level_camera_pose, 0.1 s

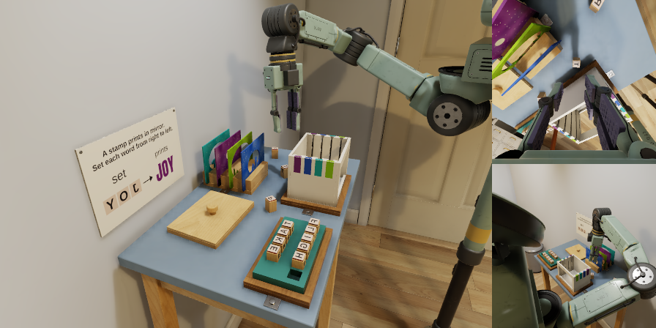R 93 261 770, 5 99 -12, 90 0 43, 34. Base. Camera 420, -1 44 90, 100 3 0
R523565443505599488590500543034 B500500500

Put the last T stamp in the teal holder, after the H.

R523574444505599489592500538034
